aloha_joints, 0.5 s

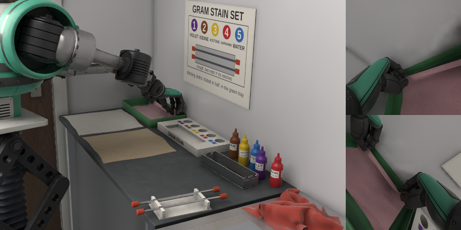R joints 72 8 -96 53 -158 43 -106, 680 -1 884, 29 -3 -96, 95 12 29, 0, tips 13 48 121, 21 58 126, 4 57 126, -12 53 122, -28 55 109. L joints 52 8 -21 39 23 -32 1, 738 184 883, 27 -8 -96, -96 8 -28, 0, tips 18 -45 122, 22 -59 126, 4 -58 125, -12 -54 122, -28 -56 109. Torso joints 336. Base. Camera -514 -1223 1422, 67 68 -31, 72 -70 1
[0.910, 0.138, -0.365, 0.677, 0.409, -0.566, 0.013, 0.00, 0.018, -0.045, 0.122, 0.022, -0.059, 0.126, 0.004, -0.058, 0.125, -0.012, -0.054, 0.122, -0.028, -0.056, 0.109, 1.258, 0.137, -1.675, 0.920, -2.755, 0.743, -1.852, 0.00, 0.013, 0.048, 0.121, 0.021, 0.058, 0.126, 0.004, 0.057, 0.126, -0.012, 0.053, 0.122, -0.028, 0.055, 0.109, 0.336, 0.000, 0.000, 0.000]

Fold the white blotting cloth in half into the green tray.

[0.914, 0.137, -0.365, 0.679, 0.406, -0.572, 0.017, 0.18, 0.014, -0.030, 0.125, 0.021, -0.062, 0.126, 0.004, -0.063, 0.126, -0.012, -0.063, 0.122, -0.028, -0.065, 0.109, 1.262, 0.140, -1.673, 0.924, -2.750, 0.745, -1.857, 0.16, 0.015, 0.032, 0.125, 0.021, 0.061, 0.125, 0.004, 0.061, 0.125, -0.012, 0.063, 0.122, -0.028, 0.065, 0.109, 0.336, 0.000, 0.000, 0.000]
